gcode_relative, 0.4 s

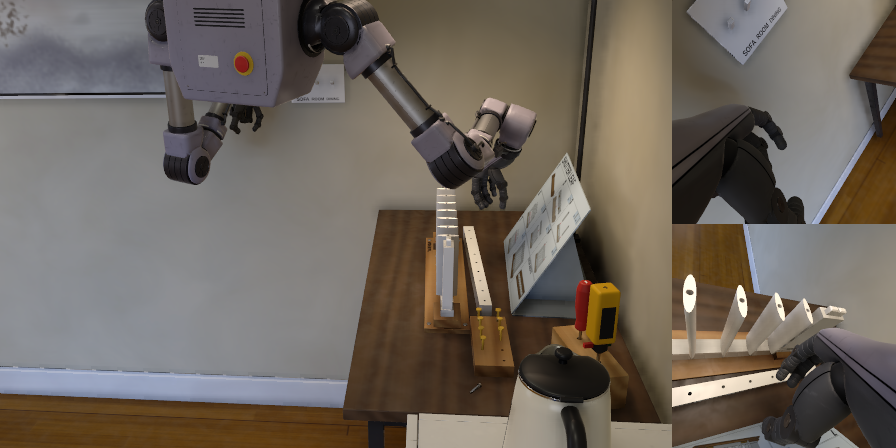R 405 -425 182, -5 -22 -97, 34 91 -23, 44, tips 15 18 125, 23 76 126, 5 77 125, -14 78 122, -35 78 110. L 367 287 308, -12 5 -99, -99 0 12, 35, tips 16 -12 114, 24 -81 115, 5 -43 74, -11 -40 66, -27 -38 59. Base. Camera -1327 -938 853, 81 45 -37, 47 -88 -3

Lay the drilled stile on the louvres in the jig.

T1 G91 G1 X-28.7 Y-10.6 Z-67.0 A7.3 B-1.2 C24.6 S23.4
T1 M100 (thumb) 1.0 16.4 -3.6
T1 M100 (index) -0.7 -9.4 -1.3
T1 M100 (middle) 0.0 -4.8 -1.3
T1 M100 (ring) 0.0 -3.1 0.1
T1 M100 (little) 1.1 -2.9 0.0
